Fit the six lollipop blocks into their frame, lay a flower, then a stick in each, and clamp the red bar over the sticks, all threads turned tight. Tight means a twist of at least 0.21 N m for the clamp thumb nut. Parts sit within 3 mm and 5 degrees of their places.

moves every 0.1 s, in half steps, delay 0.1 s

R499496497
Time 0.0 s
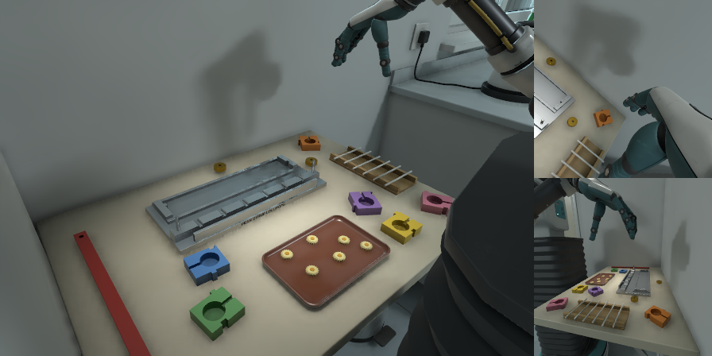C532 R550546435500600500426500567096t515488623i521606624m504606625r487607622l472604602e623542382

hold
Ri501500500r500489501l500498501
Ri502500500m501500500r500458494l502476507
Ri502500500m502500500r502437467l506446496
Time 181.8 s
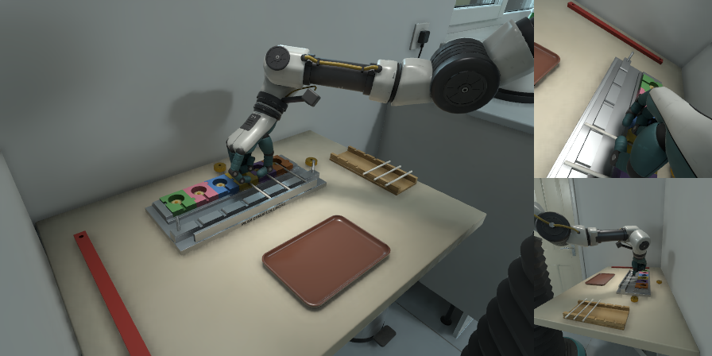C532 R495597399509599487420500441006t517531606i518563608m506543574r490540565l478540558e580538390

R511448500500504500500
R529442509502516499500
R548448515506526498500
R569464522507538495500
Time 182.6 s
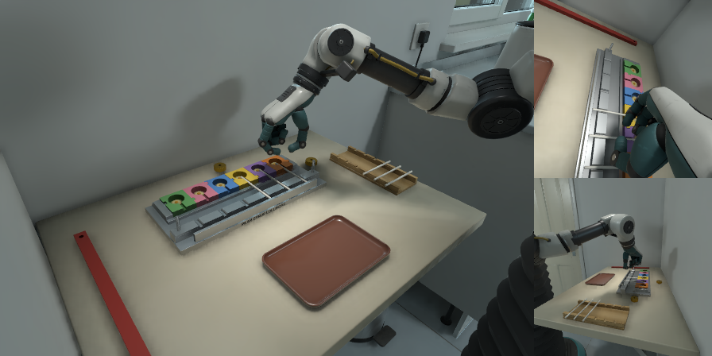C532 R516584407508599490402506479006t517531606i518563608m506543574r490540566l479539560e613554399

R606496537507562491500
R604496535505562490500
R602498536503562490500
R600502537503560490500
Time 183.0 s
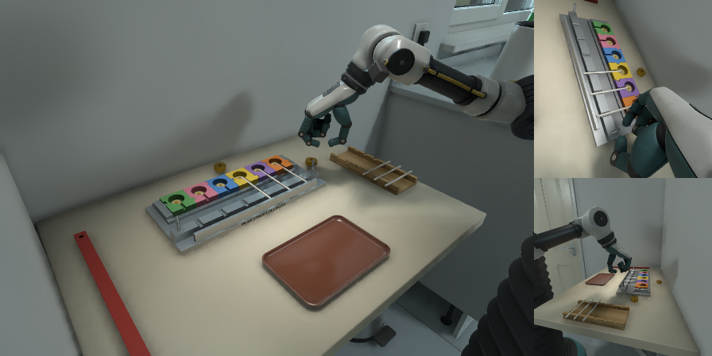C532 R538584415509599491403511523007t517531606i518563608m506543574r490540566l479539560e636553407

R598504537502560489500
R596510536502558489500
R588518533500554489500
R576536528499546492500
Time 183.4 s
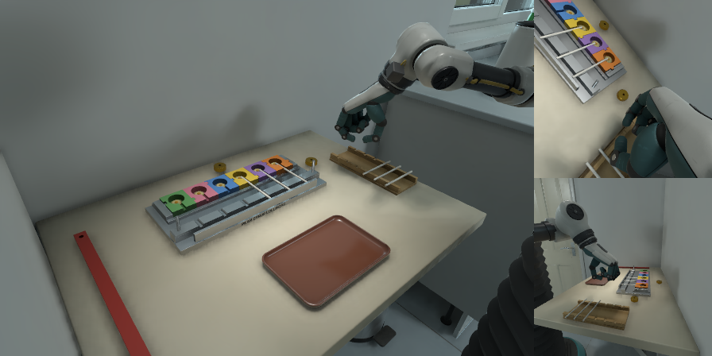C532 R558585423511599488422516560007t517531606i518563608m506543574r490540566l479539560e654543417

R559552522497538492500
R537564515498524494500
R517566505
R504546499502502499500
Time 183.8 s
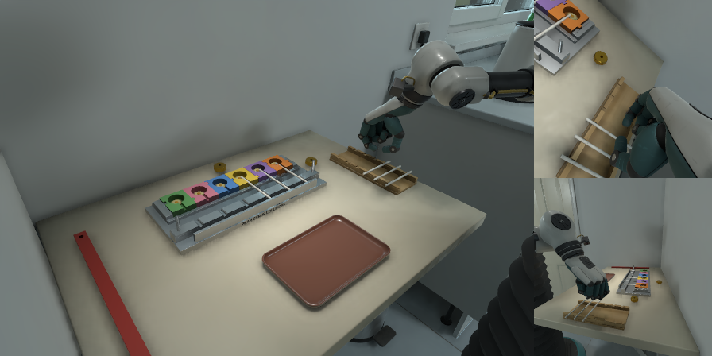C532 R569597427512598484438520576007t517531606i518563608m506543574r490540566l479539560e660544414

hold
hold
R497498499
hold
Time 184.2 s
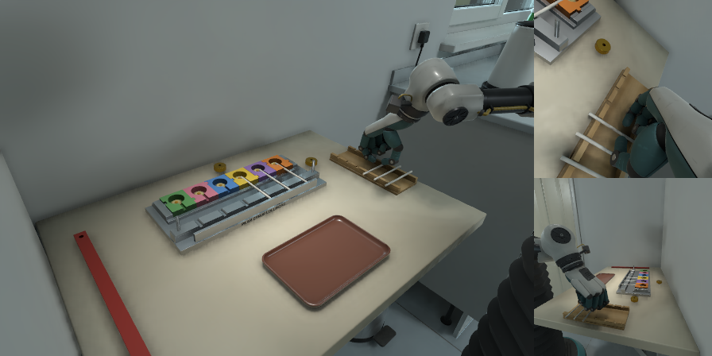C532 R569601427512598485439520576007t517531606i518563608m506543574r490540566l479539560e660547411

Rt500502500i500497500
R497508499t500505500i501495500
R496522499i501495500
R496522499499500498500i501495500
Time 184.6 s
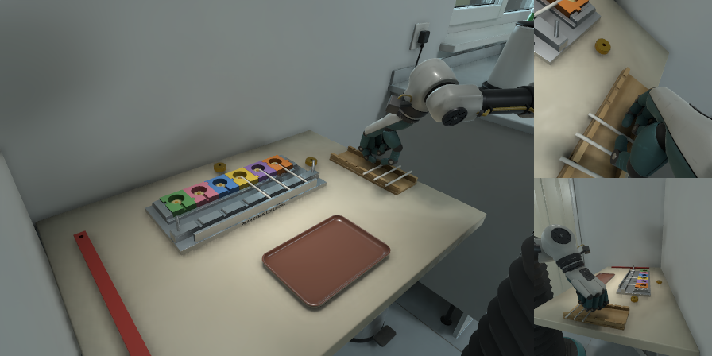C532 R569603427512598485439520576002t517534606i518559608m506543574r490540566l479539560e659548409

Ri500495500
Rt500501500i500495500
Rt500497500i500499499
Rt501501499i501497498m500500499r500500499l500500499
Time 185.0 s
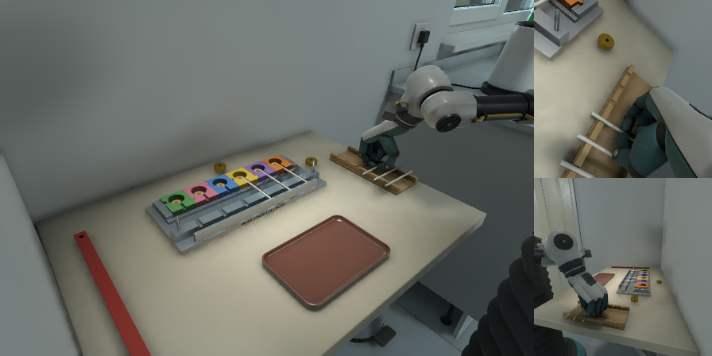C532 R569605427513598484439520576000t517537606i519554608m506543574r490540566l479539560e658549408

Rt501503498i501496497m500500497r500500497l500500497
Ri500496499l501500497
Rm500500497r500500497
Rm500500497r500500497l501501498
